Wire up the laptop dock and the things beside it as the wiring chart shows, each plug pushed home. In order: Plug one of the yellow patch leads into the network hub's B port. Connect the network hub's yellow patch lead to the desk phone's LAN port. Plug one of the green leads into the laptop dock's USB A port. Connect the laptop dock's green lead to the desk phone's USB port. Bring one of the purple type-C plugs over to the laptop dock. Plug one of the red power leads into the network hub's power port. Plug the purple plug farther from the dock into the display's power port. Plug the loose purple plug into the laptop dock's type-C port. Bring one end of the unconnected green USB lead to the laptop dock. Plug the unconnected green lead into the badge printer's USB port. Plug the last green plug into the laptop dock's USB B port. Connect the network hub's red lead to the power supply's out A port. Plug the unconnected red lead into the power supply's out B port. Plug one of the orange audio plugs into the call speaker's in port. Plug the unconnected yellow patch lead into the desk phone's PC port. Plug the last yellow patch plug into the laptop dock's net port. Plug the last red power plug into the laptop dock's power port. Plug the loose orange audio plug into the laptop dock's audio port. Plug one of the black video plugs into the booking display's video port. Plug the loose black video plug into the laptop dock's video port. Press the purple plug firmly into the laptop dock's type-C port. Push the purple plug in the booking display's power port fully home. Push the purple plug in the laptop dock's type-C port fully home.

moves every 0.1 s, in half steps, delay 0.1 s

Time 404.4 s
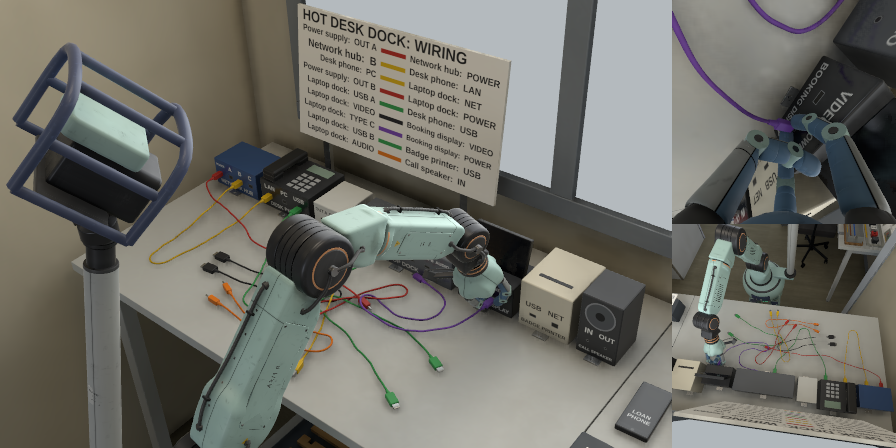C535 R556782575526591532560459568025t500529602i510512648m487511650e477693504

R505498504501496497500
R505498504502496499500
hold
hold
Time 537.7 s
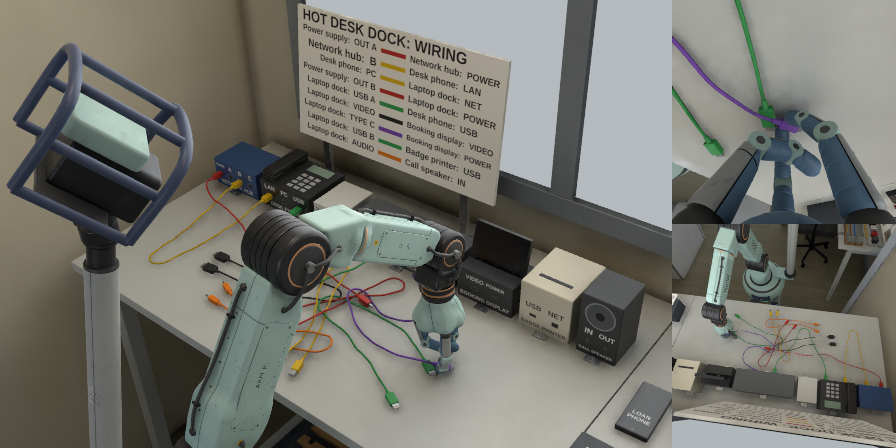C535 R529788541500599489595496470019t500528602i511503649m488504648e469687498

R500486500
R500484500
hold
hold
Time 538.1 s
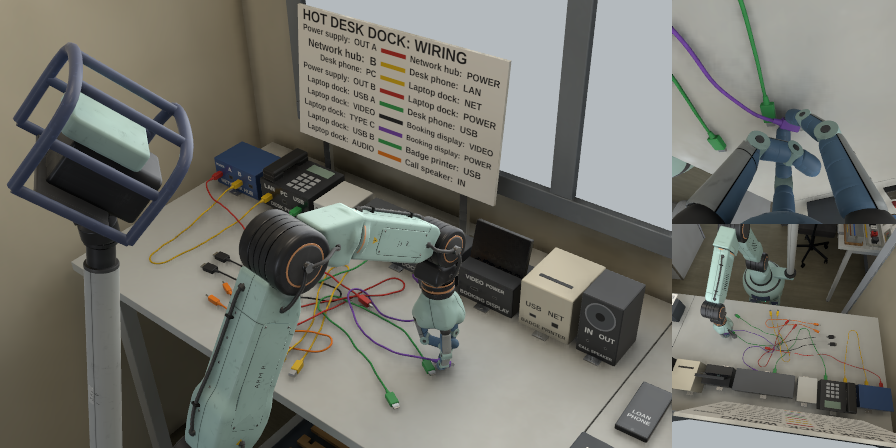C535 R529785541500599489595497470020t500529602i512504650m489506648e469686498

hold
hold
hold
R494500497506494499500
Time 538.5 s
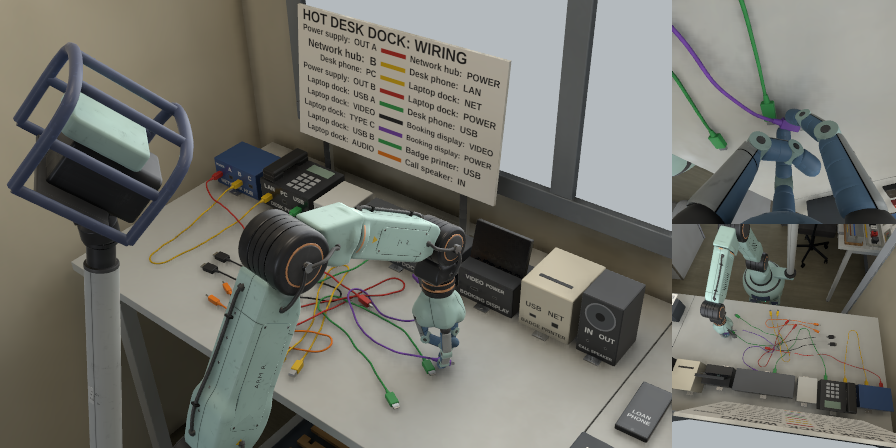C535 R529785541500599489595497470020t500528602i512504650m489506648e469686498

R490500494511488498500
R490498494512486497500
R491500496512486497500
R495504499509492499500
